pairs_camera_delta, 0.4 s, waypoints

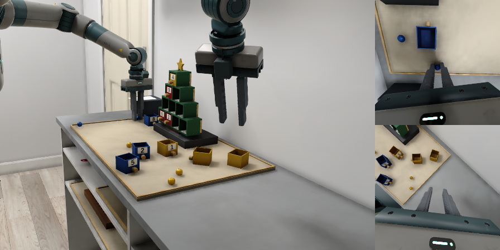R 101 -17 787, 13 81 57, 91 14 -39, 34. L -217 -34 1506, -3 96 27, -77 15 -62, 19. Base. Camera 395, 3 -96 -26

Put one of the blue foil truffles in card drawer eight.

R: position x=+0 y=+0 z=+0 | L: position x=+11 y=-45 z=-21 rotation rx=+0.3 ry=-11.5 rz=-3.0 grip=-3 | base forward=+0 left=+0 turn_left=+0.0
